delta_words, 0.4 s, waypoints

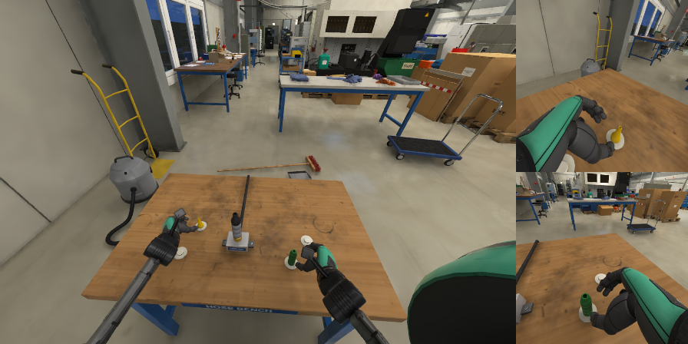R 152 573 284, -42 83 37, 65 -1 76, 38, tips 15 20 124, 24 73 125, 6 73 125, -10 40 66, -22 39 60. L -258 589 422, 38 72 58, 84 0 -55, 43, tips 15 -18 124, 23 -75 125, 7 -76 125, -10 -40 66, -21 -39 60. Camera 1414, 1 61 79, 100 -1 0

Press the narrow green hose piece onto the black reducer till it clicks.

R left 6 down 11 away 5 tipaway 0 close 1t500500500i500500500m500500499r500500500l501500500 L right 0 open 1t500500500i500500500m500499500l500500500
